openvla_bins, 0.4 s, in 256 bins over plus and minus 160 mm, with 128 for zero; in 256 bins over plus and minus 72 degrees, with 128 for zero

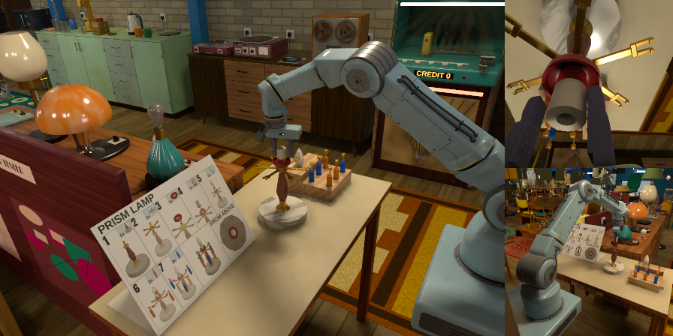R 75 -52 1186, 6 88 47, -94 -10 32, 41. Camera 760, -6 -88 -47

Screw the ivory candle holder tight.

128 128 128 128 128 128 93
